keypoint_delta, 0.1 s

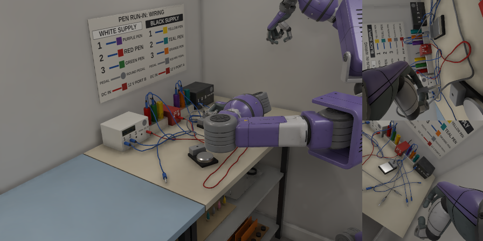R 416 298 1470, 34 94 -4, -75 30 59, 13, tips 17 27 106, 18 67 107, 6 43 74, -10 40 66. L 68 533 1179, -84 50 -20, 28 8 -96, 1, tips 18 -35 105, 19 -57 107, 6 -45 62, -10 -43 56. Base. Camera 1456, -2 40 92, 100 5 0

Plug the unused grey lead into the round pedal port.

R500500500503498497496501503t500500500i500500500m500500500r500500500 L474527487483468503487469495t502483491i504517488m500500500r500500500 B500500500
